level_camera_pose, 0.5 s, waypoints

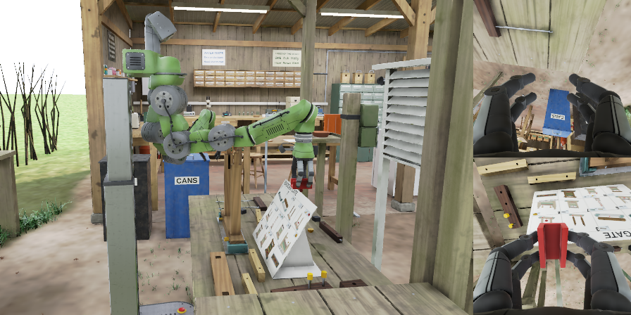R 239 329 1332, 0 100 0, -8 0 100, 34, tips 19 -24 145, 18 26 146, -18 26 145, -18 -24 145. L -148 386 2157, 4 94 35, -98 11 -19, 52, tips 19 34 146, 18 -34 146, -18 -34 146, -18 34 146. Base. Camera 1364, 0 18 98, 100 -1 0
R560582583500600500492500600034t500500500i500500500m500500500r500500500 L463596789504594535402511481052t500500500i500500500m500500500r500500500 B500500500

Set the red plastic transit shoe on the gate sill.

R560582583500600500492499600020t500544472i499440450m499440450r499558455 L463596789504594535402511481053i500499500m500499500 B521629459
